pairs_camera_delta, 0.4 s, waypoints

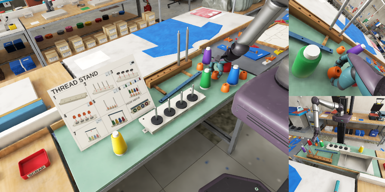R 420 -130 1096, 12 76 64, -41 -55 73, 34, tips 15 21 124, 23 70 125, 6 70 125, -10 41 57, -21 41 52. Base. Camera 690, -11 -76 -64

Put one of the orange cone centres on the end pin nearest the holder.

position x=-29 y=-54 z=-70 grip=-14 thumb thumb_x=+0 thumb_y=+8 thumb_z=-2 index index_x=-1 index_y=-4 index_z=-1 middle middle_x=+0 middle_y=-4 middle_z=-2 ring ring_x=+0 ring_y=+2 ring_z=-1 little little_x=+0 little_y=+0 little_z=+0 | base forward=+0 left=+0 turn_left=+0.0
